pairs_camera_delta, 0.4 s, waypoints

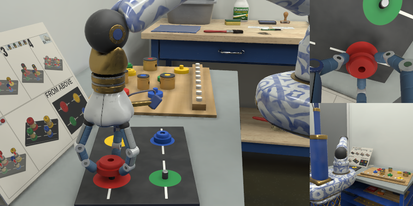R -85 114 720, -1 94 34, -19 33 -92, 51, tips 0 -32 146, 29 17 146, -29 17 146. Base. Camera 399, 0 -94 -34

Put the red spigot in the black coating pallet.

position x=+0 y=+8 z=+3 grip=-15 thumb thumb_x=+0 thumb_y=+13 thumb_z=-4 index index_x=-16 index_y=-9 index_z=-5 middle middle_x=+17 middle_y=-9 middle_z=-6 | base forward=+0 left=+0 turn_left=+0.0
